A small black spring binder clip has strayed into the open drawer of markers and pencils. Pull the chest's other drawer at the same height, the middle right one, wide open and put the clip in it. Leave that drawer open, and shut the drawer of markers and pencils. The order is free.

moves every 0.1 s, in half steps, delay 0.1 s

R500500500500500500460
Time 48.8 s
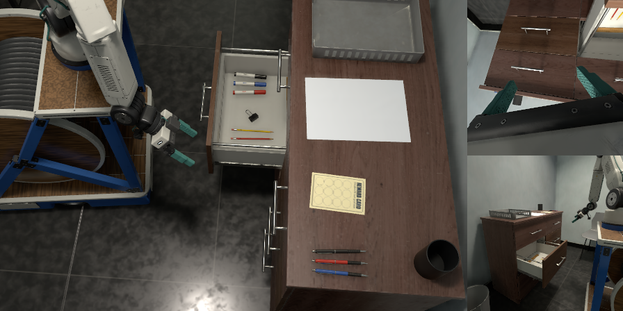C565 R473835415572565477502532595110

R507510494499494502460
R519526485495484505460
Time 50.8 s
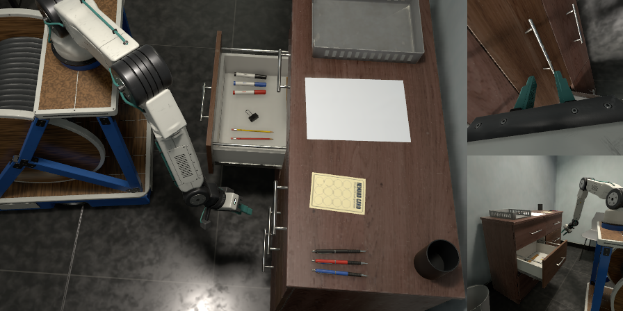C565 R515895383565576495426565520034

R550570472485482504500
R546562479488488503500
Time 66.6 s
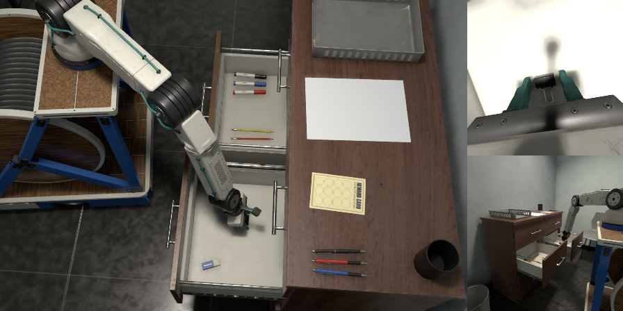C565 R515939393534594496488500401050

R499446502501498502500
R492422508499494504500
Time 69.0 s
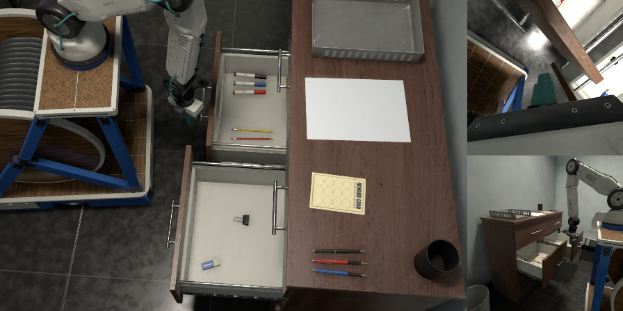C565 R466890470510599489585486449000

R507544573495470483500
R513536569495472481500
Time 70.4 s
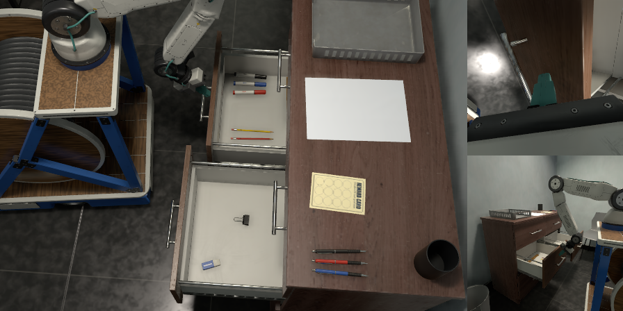C565 R480903503559581495581441494000

R518500499
R539500498499500498500
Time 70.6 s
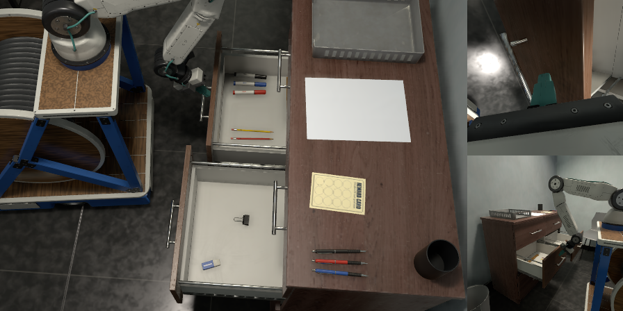C565 R482903503559581495581441494000

R561500496498500494500
R585500493500500492500
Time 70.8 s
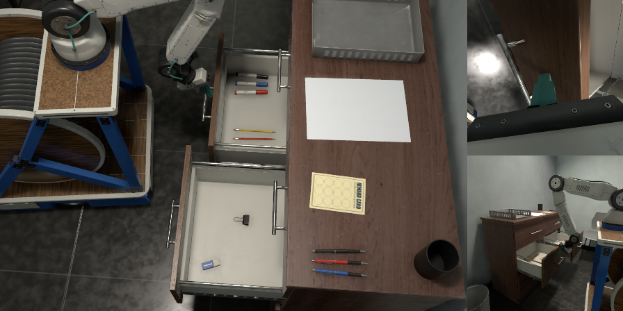C565 R487903503560580495580440494000

R601500491499500490500
R606500492499500490500
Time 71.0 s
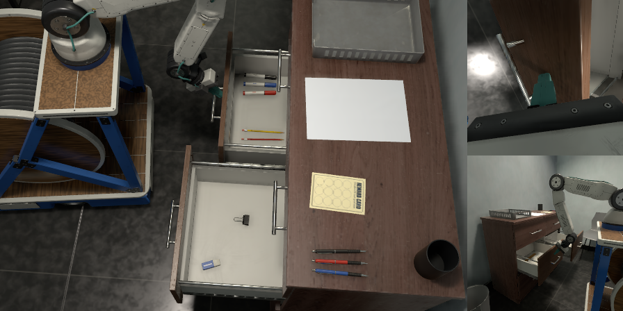C565 R495903502562579495578438494000

R608500492499500490500
R608498492499500490500
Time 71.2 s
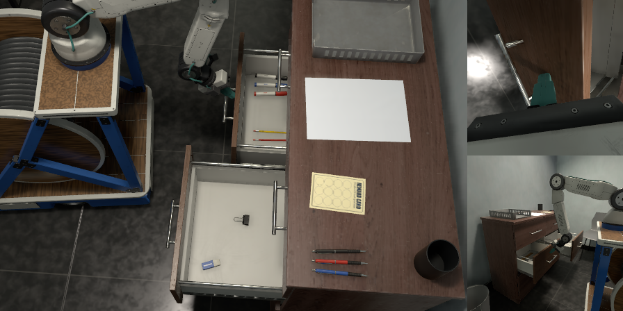C565 R506903501564576495576435494000

R606498492499500490500
R603498491500500492500
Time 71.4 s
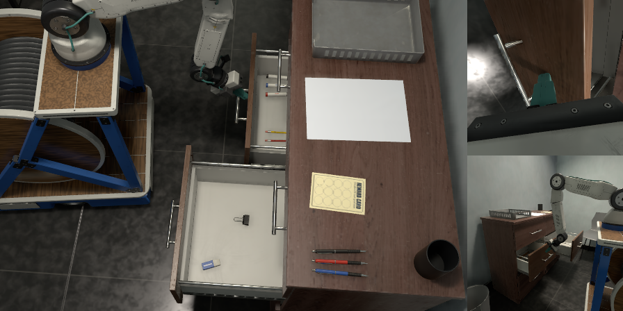C565 R518903501567574495574433495000

R599498492
R591498492
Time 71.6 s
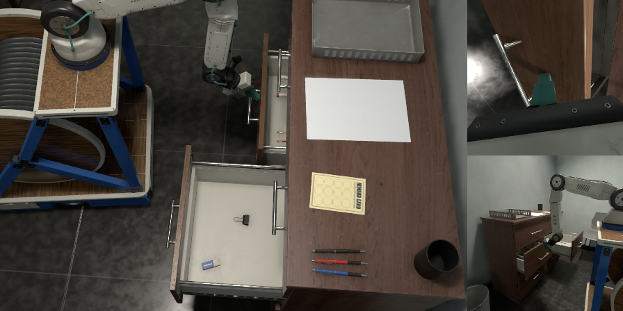C565 R532903499568573495572431495000

R579498493
R567498494
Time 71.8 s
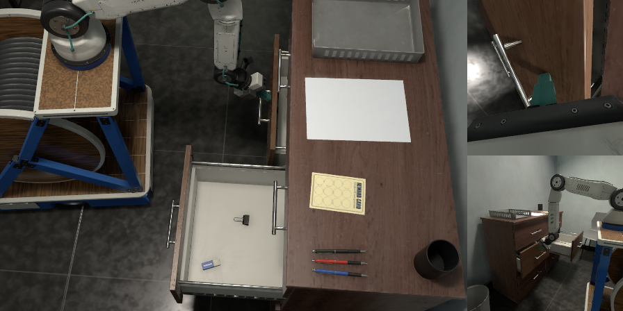C565 R539903499568573495573431495000

R551498497
R541498497
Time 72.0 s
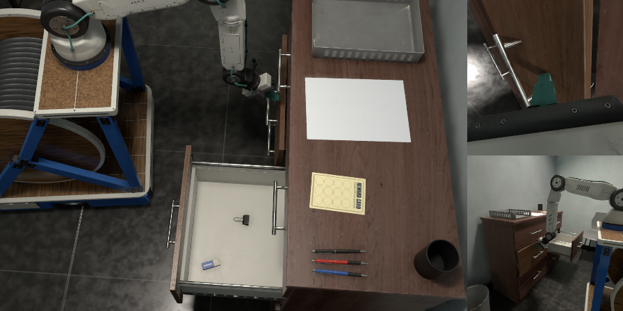C565 R546903498569573495572431495000

R529498498499500498500
R522498498
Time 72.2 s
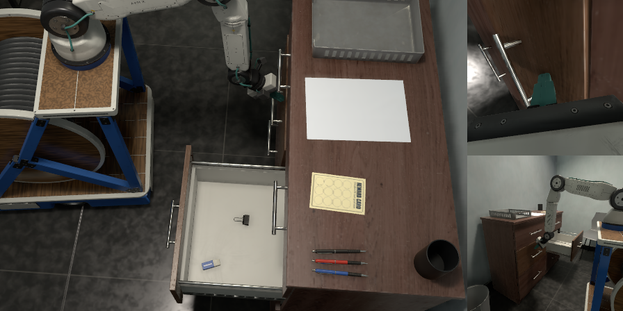C565 R550903498569573495572431495000

R518498499
R524498498
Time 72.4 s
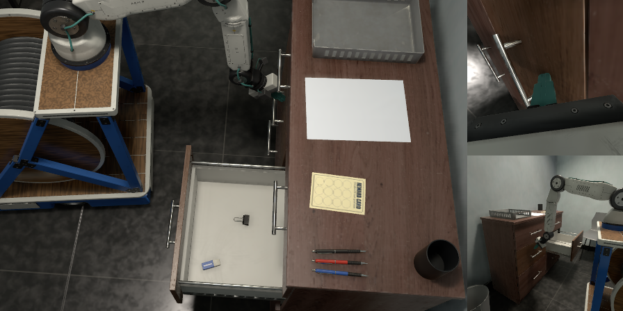C565 R550903498568573495573432495000

hold
hold
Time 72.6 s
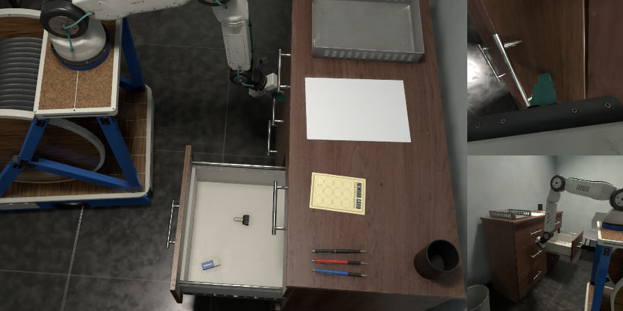C565 R550903498568574495573432495000

R504498499
R478496502498500494540
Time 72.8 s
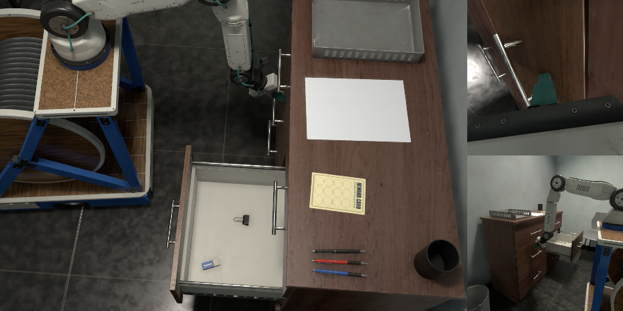C565 R550903498568573495573432495000

R441486506499500496540
R415476507499500498540
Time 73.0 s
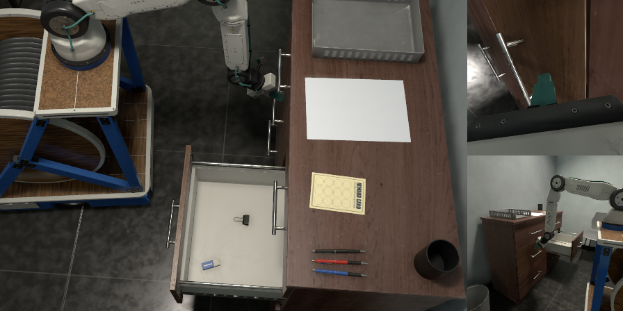C565 R544902499569572495572431495000

R417470506500500500540
R433474506500500500540
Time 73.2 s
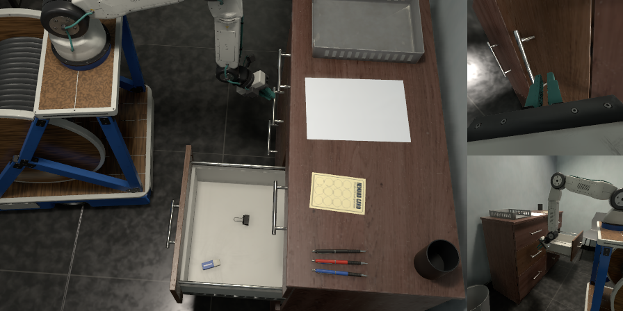C565 R535898499569572494572431495039

R454482504500500500540
R469488502
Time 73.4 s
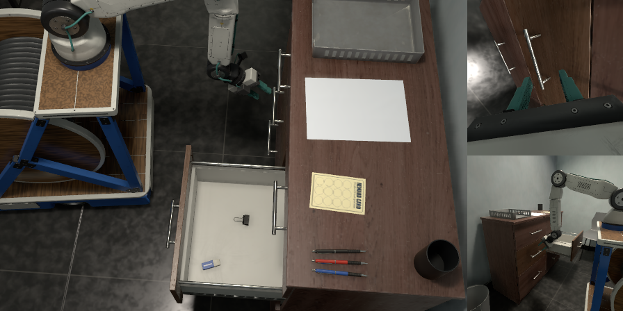C565 R529896500569572494572430495079

R485494500
hold
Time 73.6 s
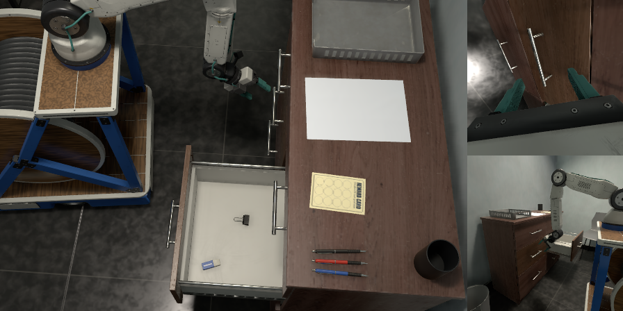C565 R527895500569572494572431495079

R500500500
hold
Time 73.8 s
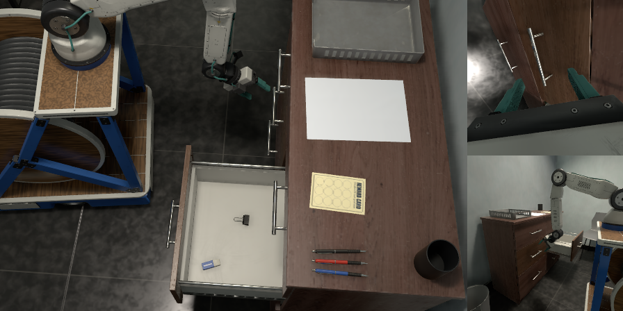C565 R527895500569572495572431495079

hold
hold
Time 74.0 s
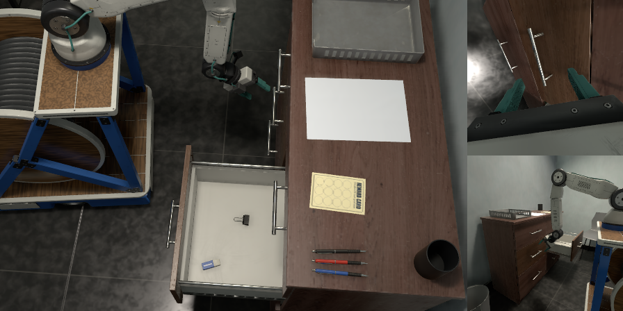C565 R527895500569572494572431495079

hold
hold
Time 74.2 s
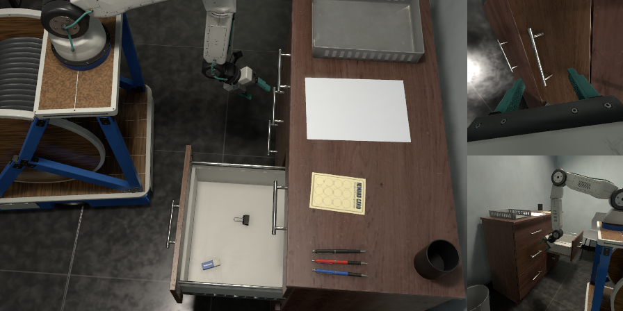C565 R527895500569572495572431495079

hold
hold
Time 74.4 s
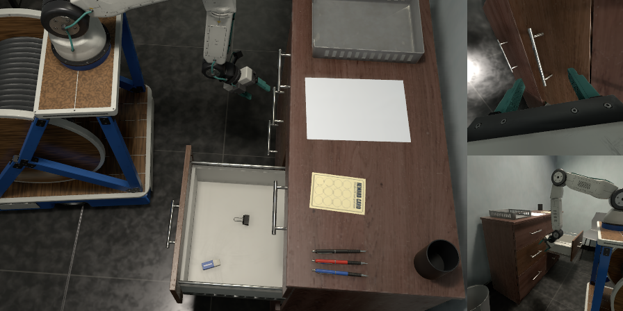C565 R527895500569572495572431495079

done
